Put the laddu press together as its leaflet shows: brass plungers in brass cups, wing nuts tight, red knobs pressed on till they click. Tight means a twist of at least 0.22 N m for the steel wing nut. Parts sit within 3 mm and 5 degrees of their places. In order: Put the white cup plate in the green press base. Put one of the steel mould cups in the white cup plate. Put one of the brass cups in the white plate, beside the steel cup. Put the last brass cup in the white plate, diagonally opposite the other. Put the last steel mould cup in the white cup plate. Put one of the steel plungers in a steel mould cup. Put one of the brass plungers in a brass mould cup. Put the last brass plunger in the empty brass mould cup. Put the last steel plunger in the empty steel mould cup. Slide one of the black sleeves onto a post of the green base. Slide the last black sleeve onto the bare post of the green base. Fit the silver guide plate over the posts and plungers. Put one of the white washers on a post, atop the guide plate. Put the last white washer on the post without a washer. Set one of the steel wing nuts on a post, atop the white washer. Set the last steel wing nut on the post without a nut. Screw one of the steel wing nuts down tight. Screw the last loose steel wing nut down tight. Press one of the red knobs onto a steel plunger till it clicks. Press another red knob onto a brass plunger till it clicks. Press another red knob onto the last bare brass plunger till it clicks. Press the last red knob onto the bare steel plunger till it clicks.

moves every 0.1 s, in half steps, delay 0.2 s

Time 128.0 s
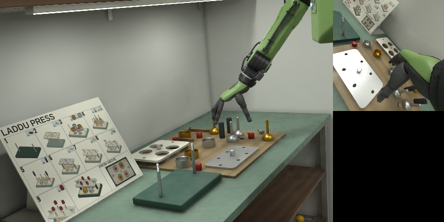C512 R547601656500600500401500516096t515488623i521606624m504606625r487607622e616496650

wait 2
Ri501500500r500489501
Ri502500500m501500500r500458494
Rm502500500r502437467
Rm502500500r503451448
Ri501500500r502480459
Rr501497481
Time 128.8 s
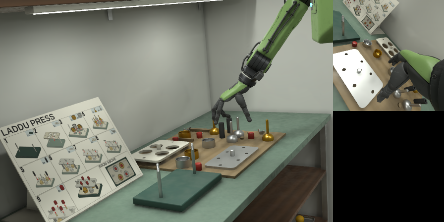C512 R547601656500600500401500516096t515488623i523605624m505606625r489548601e616496650

Rr500499493
Rr500501495
B500500506
B500500519
R499500499 B500500534
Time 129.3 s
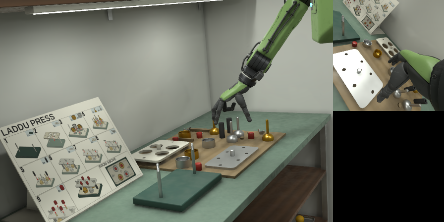C512 R547601656500600500401500516096t515488623i524605624m506606625r490540567e616496650

B500500537
B500500527
hold
hold
hold
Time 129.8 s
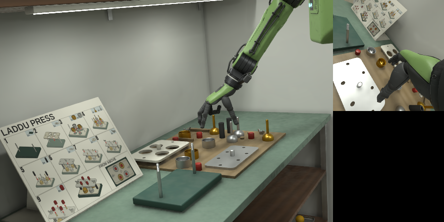C512 R534602648500600500400500506096t515488623i524605624m506606625r490541566e604496650

hold
hold
hold
R498502504493482517500t500507501i500489501m500493500
R499502508485462534500t500512501i500485501m500488500
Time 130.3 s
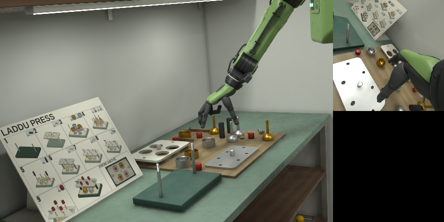C512 R534601649500600500400500506096t515488623i524605624m506606625r490541566e604496650

R508500506485454550500t500513501i500487500m500488500
R513496499489458555500t500512500i500489500m500488500
R509488495492468542500t500513500i500488500m500488500
R503480497491480524500t500512500i500488500m500488500
R494482500495490512500t500512500i500488500m500488500
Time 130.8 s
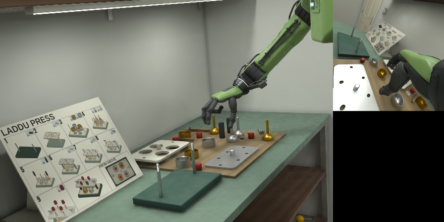C512 R535601649468594485409465477068t515505624i524586625m506590625r490541566e617512645

R487490503498500507500t500510500i500489500m500488500
R475502508504512502500t500509500i500495500m500489500
R462510512508524501500t500508500i500496500m500495500
R447514515511534501500t500503500m500496500
R438514520513542499500t500499500i500499500m500499500
